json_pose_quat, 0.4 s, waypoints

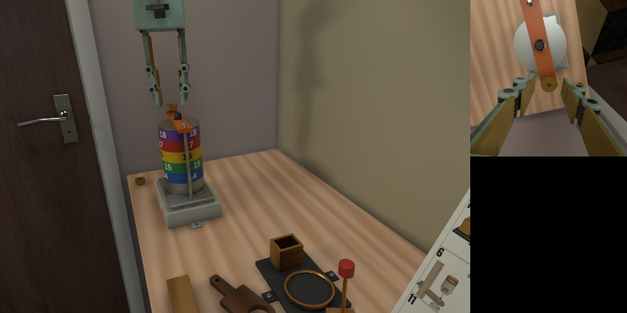R 543 822 1090, 0 0 -100, -94 35 0, 50. Camera 408 -43 1273, 31 87 -39, 94 -35 -3
{"arm": {"position": [0.543, 0.822, 1.090], "rotation": [0.000, -0.572, 0.820, 0.000], "gripper": 0.050}}

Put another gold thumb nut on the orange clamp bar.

{"arm": {"position": [0.522, 0.844, 1.115], "rotation": [-0.002, -0.746, 0.666, 0.000]}}
